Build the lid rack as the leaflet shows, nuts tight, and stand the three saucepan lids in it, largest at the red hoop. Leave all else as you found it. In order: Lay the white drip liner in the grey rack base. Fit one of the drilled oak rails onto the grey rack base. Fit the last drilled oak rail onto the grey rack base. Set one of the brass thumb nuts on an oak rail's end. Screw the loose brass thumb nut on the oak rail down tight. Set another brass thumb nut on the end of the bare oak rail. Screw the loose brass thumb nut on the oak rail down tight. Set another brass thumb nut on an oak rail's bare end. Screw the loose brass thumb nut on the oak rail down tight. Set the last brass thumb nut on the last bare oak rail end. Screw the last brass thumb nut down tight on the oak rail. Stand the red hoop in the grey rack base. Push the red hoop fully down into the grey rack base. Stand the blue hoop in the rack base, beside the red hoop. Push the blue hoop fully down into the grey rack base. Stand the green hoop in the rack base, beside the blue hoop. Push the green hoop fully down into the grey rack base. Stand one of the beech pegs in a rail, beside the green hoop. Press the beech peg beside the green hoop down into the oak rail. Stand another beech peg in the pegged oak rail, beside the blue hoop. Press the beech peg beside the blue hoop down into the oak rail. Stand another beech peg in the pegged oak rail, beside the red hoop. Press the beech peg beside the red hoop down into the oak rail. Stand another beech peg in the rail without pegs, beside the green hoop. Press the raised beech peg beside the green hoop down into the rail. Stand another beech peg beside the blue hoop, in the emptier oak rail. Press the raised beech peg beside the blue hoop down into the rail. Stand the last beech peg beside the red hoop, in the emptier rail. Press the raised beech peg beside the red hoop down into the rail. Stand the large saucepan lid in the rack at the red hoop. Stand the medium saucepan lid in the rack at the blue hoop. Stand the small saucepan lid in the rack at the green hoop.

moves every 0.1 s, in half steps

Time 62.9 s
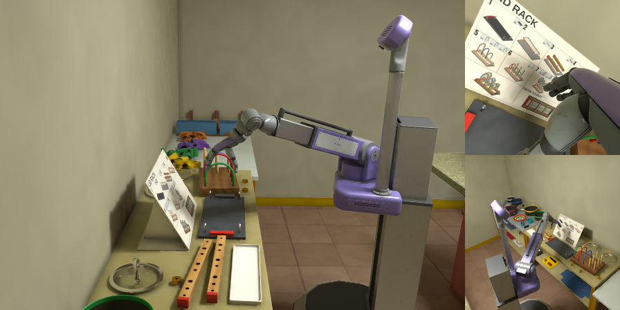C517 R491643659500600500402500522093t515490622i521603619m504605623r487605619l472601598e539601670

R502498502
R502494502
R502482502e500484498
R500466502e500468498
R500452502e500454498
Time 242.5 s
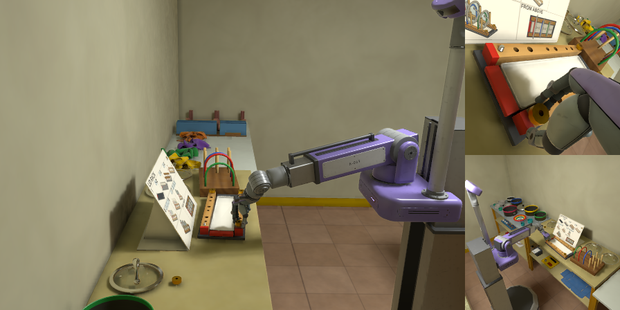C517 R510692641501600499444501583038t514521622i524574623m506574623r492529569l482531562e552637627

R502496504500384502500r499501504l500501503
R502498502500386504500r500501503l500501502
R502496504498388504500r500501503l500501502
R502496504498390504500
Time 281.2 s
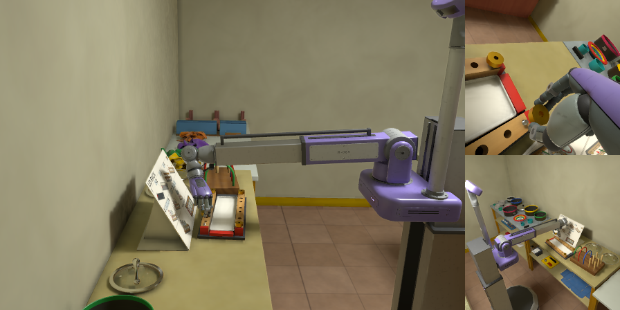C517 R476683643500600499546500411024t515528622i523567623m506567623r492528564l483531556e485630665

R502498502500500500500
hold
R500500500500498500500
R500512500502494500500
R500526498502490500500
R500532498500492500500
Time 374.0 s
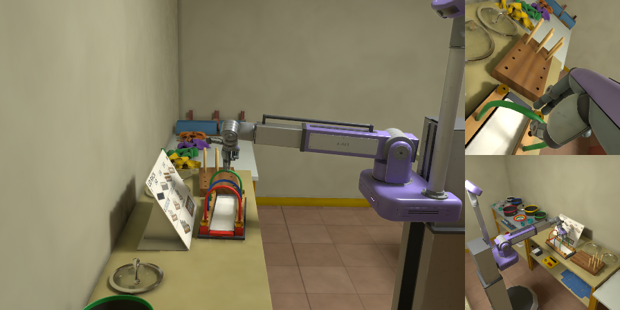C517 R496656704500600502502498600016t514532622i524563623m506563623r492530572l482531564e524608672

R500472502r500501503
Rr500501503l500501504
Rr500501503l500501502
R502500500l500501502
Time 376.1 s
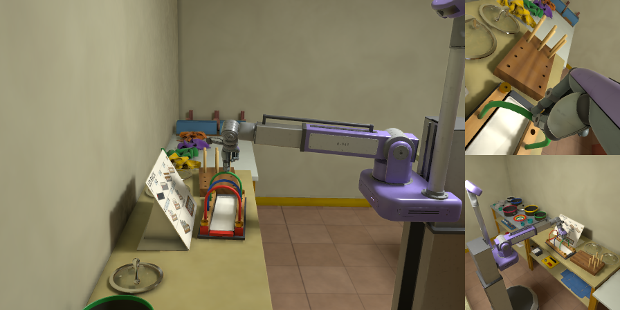C517 R496659704499600500502500600000t516543621i523552620m507550623r492530573l484531564e524610673

R500532502r500499496l500500498
R500528502t501507498r500500497l500500501
R500520500r500501499l500501503
Rr500501501
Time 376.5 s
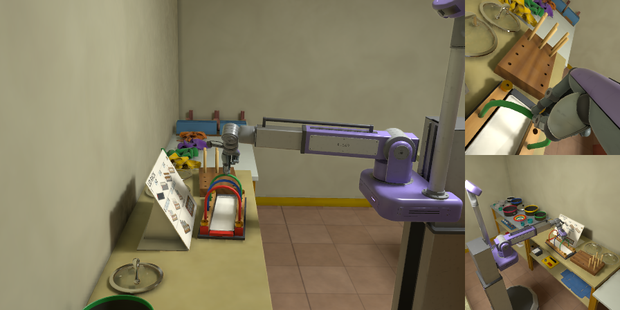C517 R496662704499600501502499600000t515543621i524552620m506552624r492530571l483531563e524613673

Ri499498499m500493497l500500503
Rt501509497
Rt501509496i499497499m500492496r500500499
R498502500t501505497i499500500m499496497r499500500l500500502
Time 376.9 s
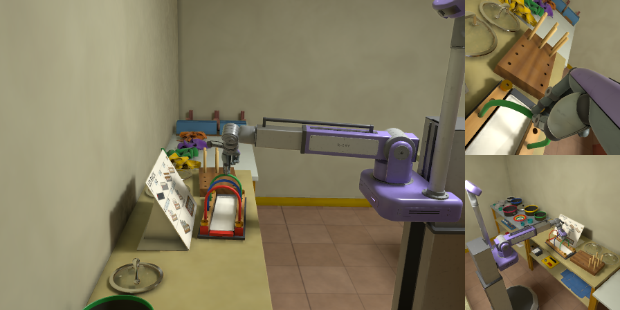C517 R496662704499600500502500600000t516543621i523552620m507552624r492530572l483531564e524613673

R498482502t500495500i501507502m500505499r500500503l500500502
R503468516500504500500t500487501i501513503m501513500r500501503l499502504
R513460535500512500500t499486501i501513502m500515500r500501503l500502504
R523468563500522500500i500508501r500501503
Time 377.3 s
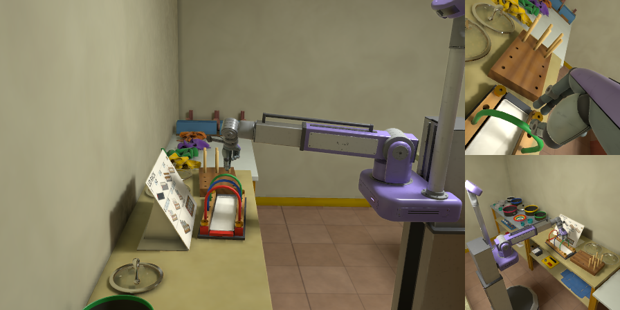C517 R497656708499600500508500600018t515531622i524565623m507564623r492531576l482532568e524608675

R530484582500528500500
R530494578500526500500t500498500l500500502
R524498560500522500500
R514498533
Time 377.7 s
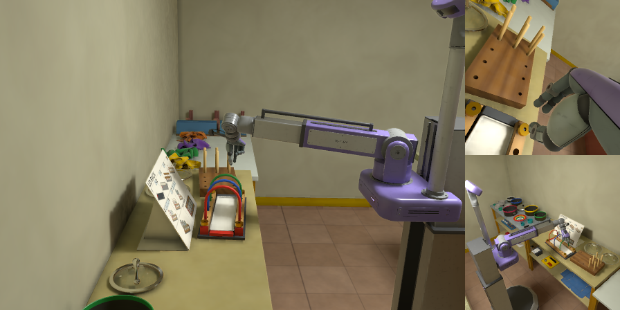C517 R502655722499600500524500597023t515529622i524566623m506567623r492531578l482532570e524607687

R507498516l500500501
hold
hold
hold
B500498500
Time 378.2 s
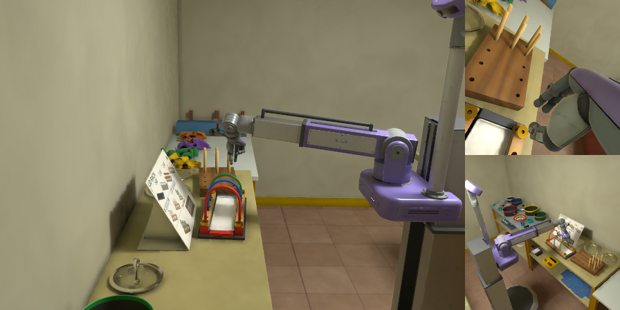C517 R502655723500600500524500597023t515528622i524566623m506567623r492531578l482532570e524607689

B500492500
B501482500
B501471501
B501460501
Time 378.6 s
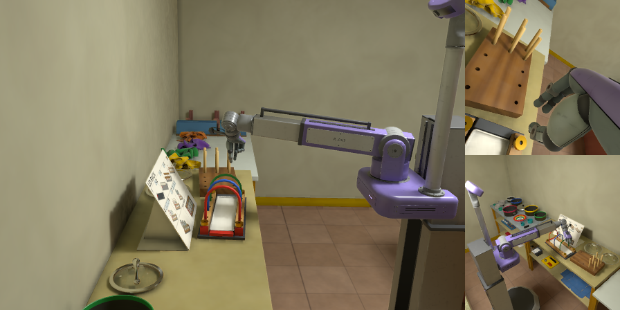C517 R502655731500600500524500597023t515528622i524566623m506567623r492531578l482532570e523607695

B501451501
R502500502500502500500 B502444501
B503438502
B503433502
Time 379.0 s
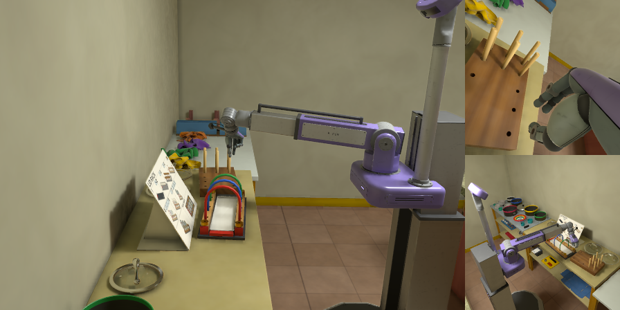C517 R500655754500600501525500597023t515528622i524566623m506567623r492531578l482532570e522607717

B502429502
B502430501
B502430501
B502432502
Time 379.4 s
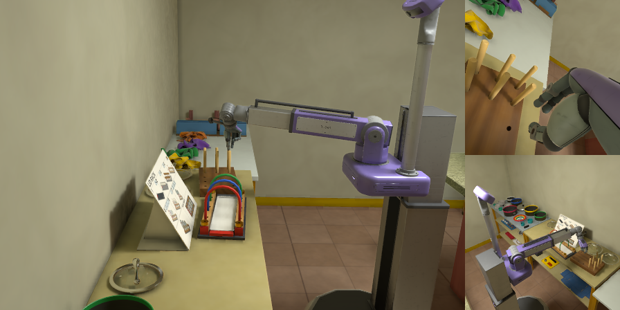C517 R498655783500600500524500597023t515528622i524566623m506567623r492531578l482532570e520607746

B502437502
B502443501
B502450501
B501459501
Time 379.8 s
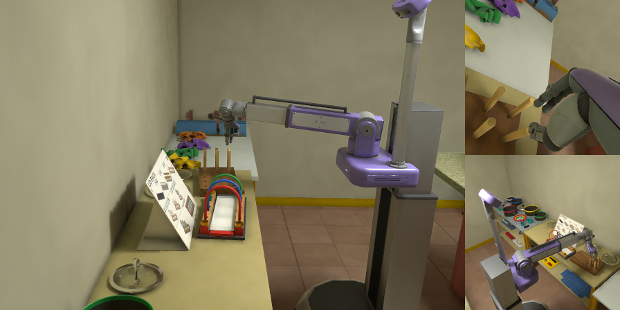C517 R497655803500600500524500597023t515528622i524566623m506567623r492531578l482532570e519607769

B501469501
B501480500
R502496496
hold
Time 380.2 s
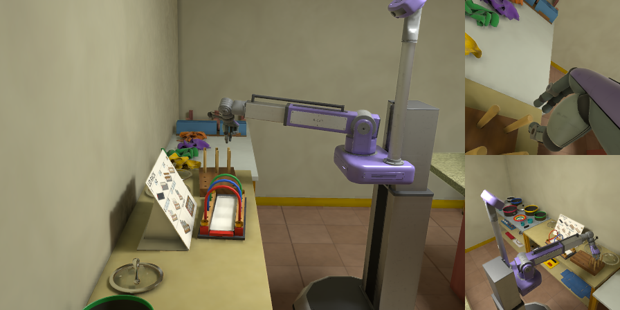C517 R496655812500600500524500597023t515528622i524566623m506567623r492531578l482532570e518607778

hold
hold
hold
R504518508
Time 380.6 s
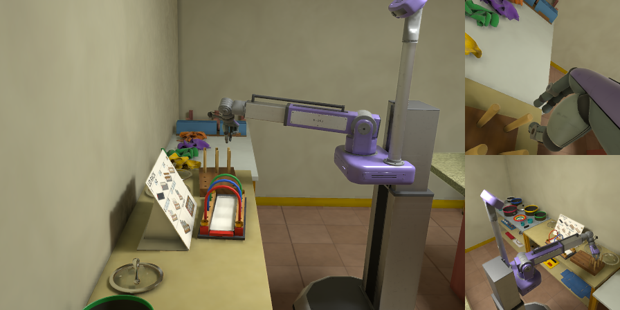C517 R496655812500600500524500597023t515528622i524566623m506567623r492531578l482532570e518607778

R507536514
R509550515
R507552512
R504546506
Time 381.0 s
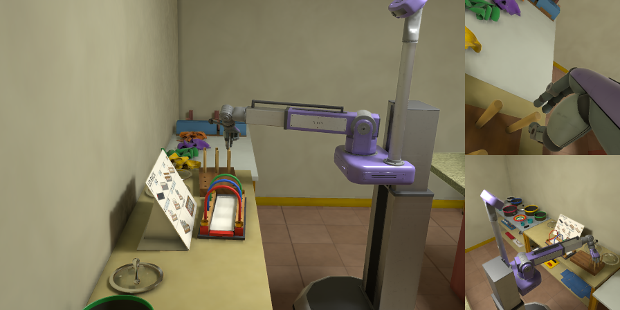C517 R497666814500600500524500597023t515528622i524566623m506567623r492531578l482532570e519614780

R502534502
R502518502
hold
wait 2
Rt500503500i500496500m500497500
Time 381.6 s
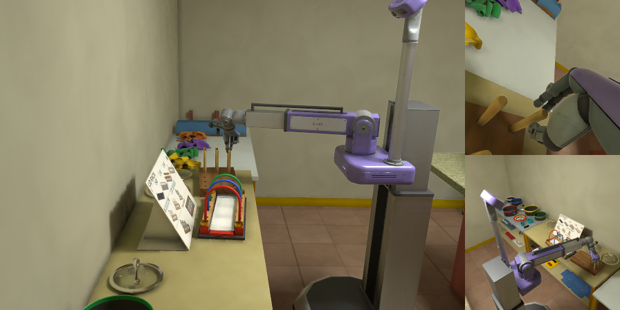C517 R497669814500600500524500597023t515528622i524566623m506567623r492531578l482532570e519618780

Rt500504500i500495499m500495500
Rt500504500i500494499
Rt500504500m500495500
Rt500504500m500496500
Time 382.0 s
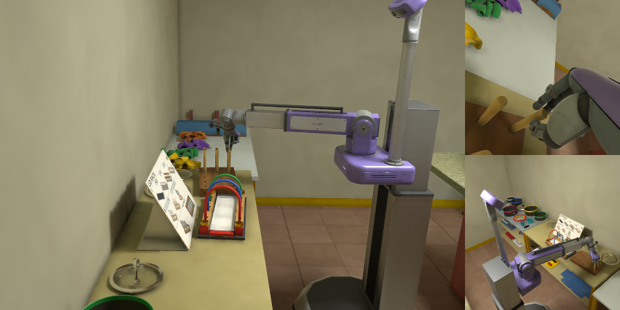C517 R497669814500600500524500597013t515533622i524560622m506561623r492531578l482532570e519618780

Rt500504500
hold
Rt500499500m500500499
hold
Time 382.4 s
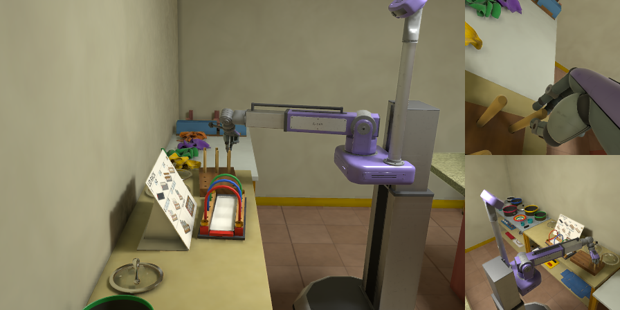C517 R497669814500600500524500597010t515534622i524560622m506560623r492531578l482532570e519618780

Rt500504499i499503501m500498499
Rt501509497i499500500m500495499r500499496l501500498
Rt501509497l502499496
R502486500r500499496
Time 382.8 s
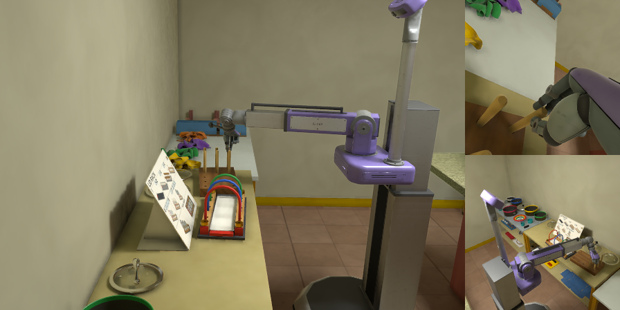C517 R497669814500600500524500597008t516537621i523561622m507559623r492531575l483532567e519618780

R502464500t500507498m499494498r500499496l501499496
R502444500t500509497i500497499m499493497r500499496l501499496
R502432500t500510496m499493497r500499496l501499496
R500416496r500499496l501500496
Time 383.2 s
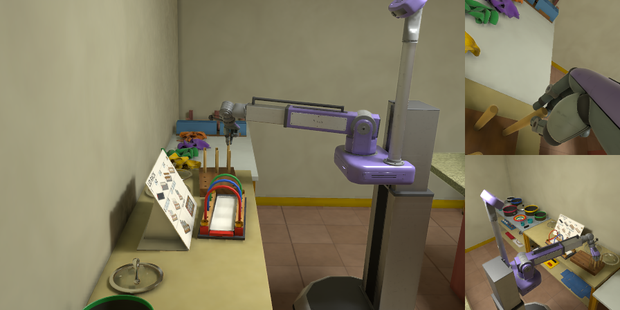C517 R497658814500600500524500597007t516538621i524560622m506558623r492530571l483530562e519610780

R502398492m500493497r500499496l501500496
R501382486t499509497i499497500r500499496
R501372484t499511496i499496499m500491496r500499496l500500497
R498380468500498500500t499513495i499495499r500499496
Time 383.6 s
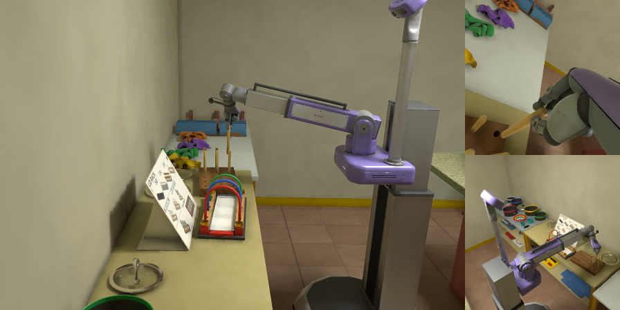C517 R497638812499600500524500597006t516538621i523560622m506558623r492528568l484530559e519592778

R495392444500494500500t500515494i499495498m500490495
R493428412500492500500r500500497l500501499
R492472390500492498500
R489510376498492498500t499514494i499495499
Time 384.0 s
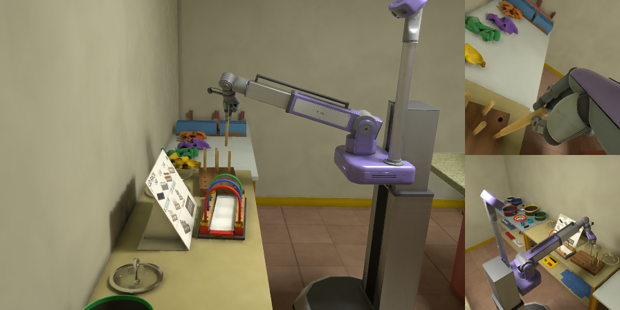C517 R495623793500600501519499598006t516538621i523560622m507558623r492528564l483531556e518579765

R488532372498490500500
R491540374498490500500
R491544376500490500500
R489544378500492500500
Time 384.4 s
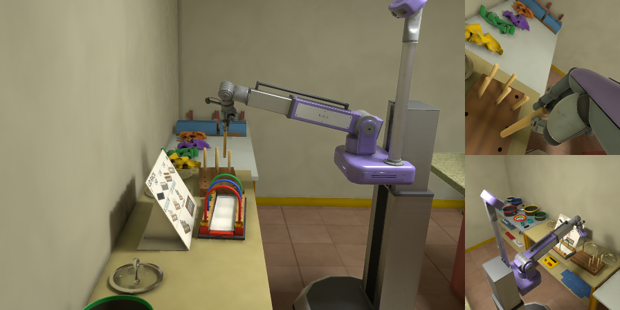C517 R493631768500600501512499599006t516538621i523560622m507558623r492528564l483531556e518585744

R491544376498490500500
R491544376498490500500
R491542378498490500500
R489542376498490500500
